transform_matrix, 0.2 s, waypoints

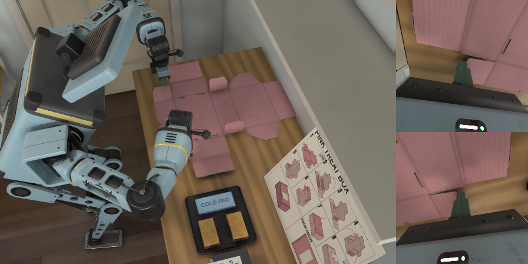R 470 -187 27, 0 -3 -100, 10 -100 3, 0. L 428 200 25, 1 1 -100, 10 -99 -1, 0. Base. Camera 447 -999 1271, 6 59 -80, 99 -13 -3
right matrix: 0.995 0.095 -0.002 0.470 0.095 -0.995 -0.029 -0.187 -0.004 0.029 -1.000 0.027; gripper: 0.000
left matrix: 0.994 0.105 0.005 0.428 0.105 -0.994 0.012 0.200 0.007 -0.011 -1.000 0.025; gripper: 0.000
base: 0.000 0.000 0.000

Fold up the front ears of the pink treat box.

right matrix: 0.995 0.097 -0.007 0.471 0.097 -0.995 -0.018 -0.177 -0.008 0.017 -1.000 0.047
left matrix: 0.995 0.103 0.009 0.426 0.103 -0.995 -0.001 0.190 0.009 0.002 -1.000 0.045
base: 0.000 0.001 0.000
